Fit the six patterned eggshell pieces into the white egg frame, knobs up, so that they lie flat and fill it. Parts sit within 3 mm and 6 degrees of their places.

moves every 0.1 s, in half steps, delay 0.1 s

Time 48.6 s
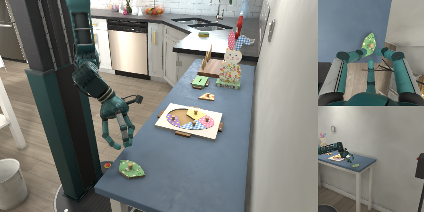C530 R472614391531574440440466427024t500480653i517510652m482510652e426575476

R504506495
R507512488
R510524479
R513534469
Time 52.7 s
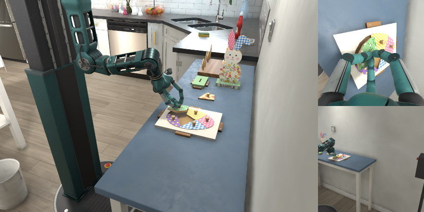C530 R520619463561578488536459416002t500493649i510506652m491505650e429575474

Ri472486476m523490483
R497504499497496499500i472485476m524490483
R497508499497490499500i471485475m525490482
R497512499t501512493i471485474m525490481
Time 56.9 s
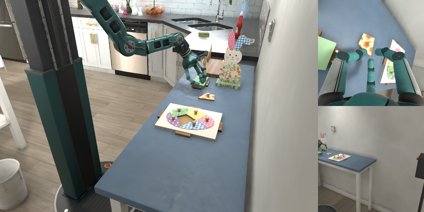C530 R554614512543572445454465418023t500480652i518510652m483510652e463563495

R503502498500500500500
hold
hold
R506506494
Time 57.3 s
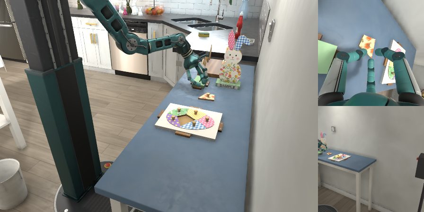C530 R555615512542572445453465419023t500480652i518510652m483510652e466562497

R509514489
R514524481
R519534475
R521538471
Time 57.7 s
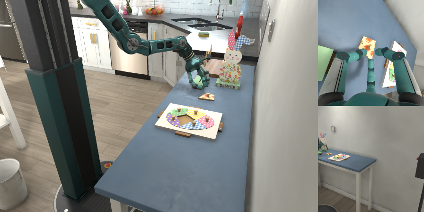C530 R558619509542572445453465419023t500480652i518510652m483510652e467561496

R520536472
R517528479
R510518486t500502500i498499500m502499500
R506508494t500505500i497498500m504498500
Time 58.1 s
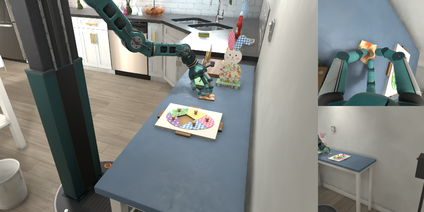C530 R562626504542572445453465419023t500480652i518510652m483510652e472559495

R501504497
R501504497t500504500i496498500m504498500
Rt500504500i496498500m499500500
Rt500499500
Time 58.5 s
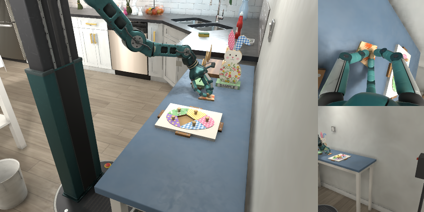C530 R562626504542572445453465419014t500486652i514508652m486508653e473558495

Rt500498500i496498500
Rt500506497i493496496m509495496
Rt500518491i479488486m523487486
R500500500t500528483i468482473m534480473
R500492500t500523487i473484479m529483479
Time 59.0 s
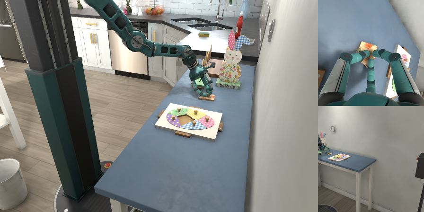C530 R562626503542572445453465419009t500488651i511506651m487507652e473558495

R497484495t500519489i479488485m525485482
R488460479500492500500t500515491i477487482m522487484
R474442457499482503500
R453448430497470507500t500516490i475486480m524486482
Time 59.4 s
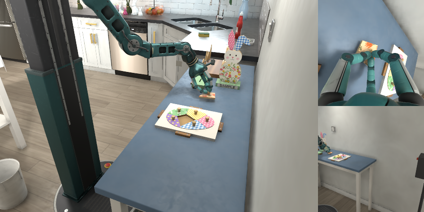C530 R561620501544572447457465417003t500492650i509505651m490506650e469561493

R437460407497460507500t500518488i473485477m526485480
R432476396496456505500t500519488i472484476m527485479
R433486393493454504500t500520487i472484475m527484478
R433494393492454506500i471483474m528484477
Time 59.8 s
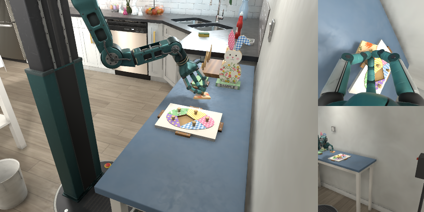C530 R548613481555573460485462409003t500492649i509505651m490505650e451571479

R431500394494454506500t500520487i470483473m529483476
R431506394494454506500t500521486i469482471m530483475
R433512398493456504500i468482470m530483474
R447524418493464504500t500522485i468481469m531482473
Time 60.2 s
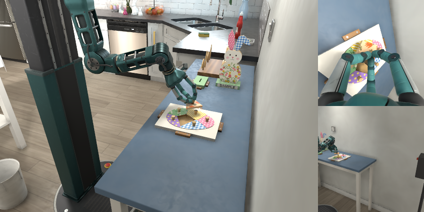C530 R533613459564574478518458411002t500493649i509505651m491505650e437574472

R463530441495474503500t500520487i467481468
R480528467497486502500
R494518487t500517489i468482471m529484476
R499510498t500515491i471484474m526486479
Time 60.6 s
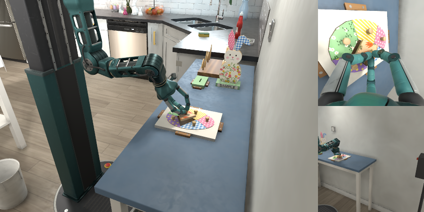C530 R526618448566574488534456417002t500494648i510506651m491505650e435574470

Rt500511494i474486479m522488484
Ri474486479m522489484
Rm522489484
Ri474486478m522489484
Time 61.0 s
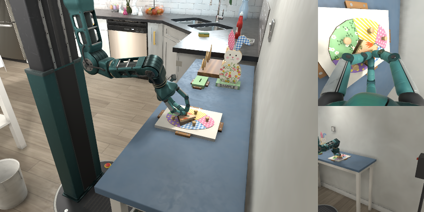C530 R526619448565575487533456417002t500493649i510506652m491505650e435574470

R499502498497496502500i474486478m522489484
R496506498496490505500i474486478m522489484
R497510499498492504500i474486478m522489484
R500512500i473486478m523489484
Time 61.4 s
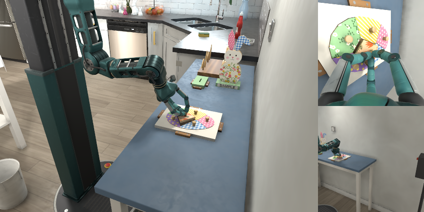C530 R525620448564576488538455419002t500493649i510506652m491505650e436574470

R501510502i473486477m523490484
Ri473486477m523490484
R499502503502500499500t500511494i473486477m523490484
R501502502506500498500i473486477m523490484
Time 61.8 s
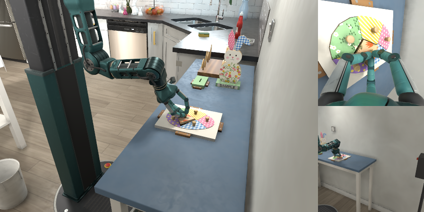C530 R525622448564576488538455419002t500493649i510506652m491505650e436574470

R500508500509500496500i473486477m523490484
R499510496513500494500i473486477m523490484
R497510495516500494500i473486477m523490484
R498508497514500495500i473486477m523490484
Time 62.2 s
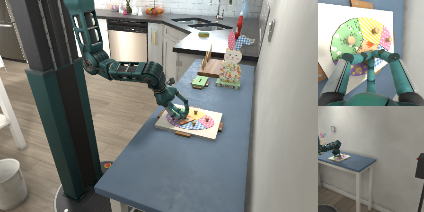C530 R525623448567574494537461416002t500493649i510506652m491505650e436574469

R499506498508500497500i473486476m523491484
Rt501510495i472486476m523491484
Ri472486476m523491484
Rt501510495i472486476m523491484
Rt500508496i478489483m518493489
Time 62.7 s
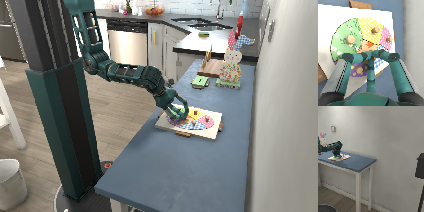C530 R525624448568573498536464414003t500493649i510506652m491505650e436574468

Rt500503499i492496495m506498497
Rt500499500i501500500m499500500
Rt500499500i501501500m499501500
Rt500498500i502501500m498501500
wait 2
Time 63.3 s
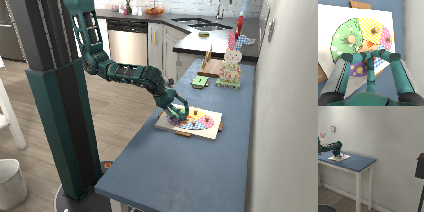C530 R525624448568573498536464414007t500491649i512507652m489506651e436574468

Rt500499500
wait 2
R497494499
R496486501
R491464501t500498501i501501500m499501501
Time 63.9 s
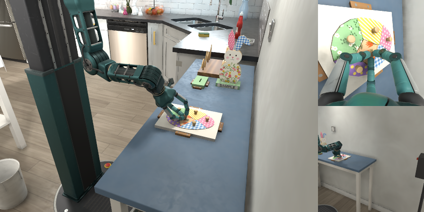C530 R525623448568573498536464414008t500490649i512507652m489506651e436574468

R490440499t500493502i504502500m496502501
R497424499t500487502i509505500m491505501
R507422500t500483502i513507501m486508501
R512438499t500486501i511506501m488507501
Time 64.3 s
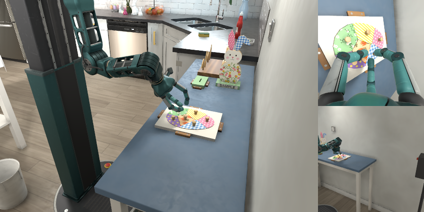C530 R524610448568573498536464414023t500480651i518510652m484510652e435574469

R509460499
R504480499
hold
hold
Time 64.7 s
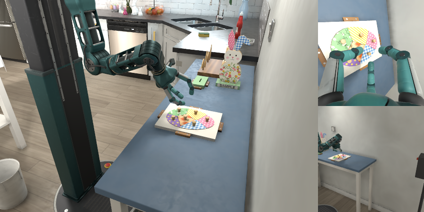C530 R525602448568574498536464414044t500469652i526515653m474515652e439573467

R500500500
hold
hold
hold
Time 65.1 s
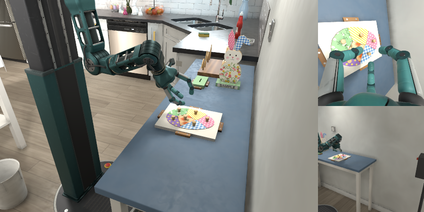C530 R525602448568573498536464414045t500469652i526515653m473515652e439573467

hold
hold
hold
hold
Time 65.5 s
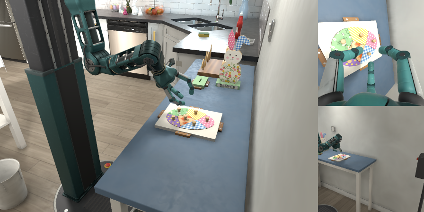C530 R525602448568573498536464414045t500469652i526515653m473515652e439573467

done
